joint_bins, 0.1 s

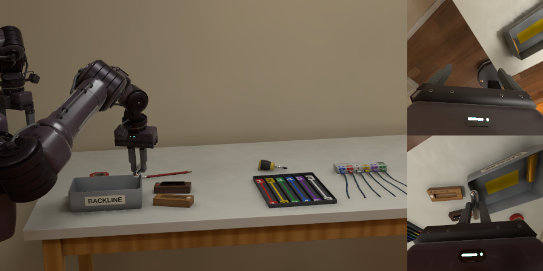R joints 115 -8 -132 48 -57 44 -47, 660 18 110, 16 12 -98, -38 92 5, 18. L joints -30 144 29 88 -76 45 122, 510 343 206, 0 0 -100, 0 -100 0, 110. Torso joints 595. Camera -708 -1218 654, 78 57 -24, 58 -81 -4

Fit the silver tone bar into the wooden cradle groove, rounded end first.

126 129 127 124 126 129 97 0 128 128 128 128 128 128 128 255 128
